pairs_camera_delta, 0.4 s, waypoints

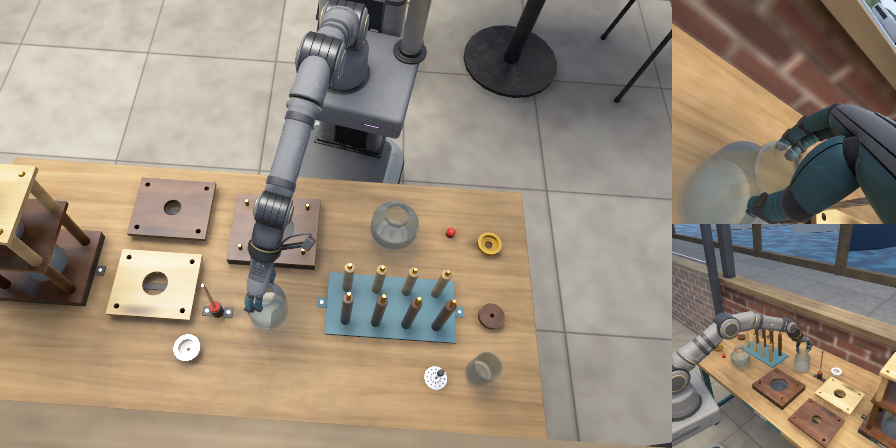R -151 149 1120, -3 44 90, -39 82 -42, 46, tips 13 8 105, 18 66 105, 3 67 105. Base. Camera 1206, 3 -44 -90

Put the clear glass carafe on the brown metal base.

position x=+4 y=-138 z=+16 rotation rx=+0.4 ry=-7.9 rz=-16.5 grip=-15 thumb thumb_x=+2 thumb_y=+28 thumb_z=-5 index index_x=-1 index_y=-18 index_z=-4 middle middle_x=+0 middle_y=-11 middle_z=-3
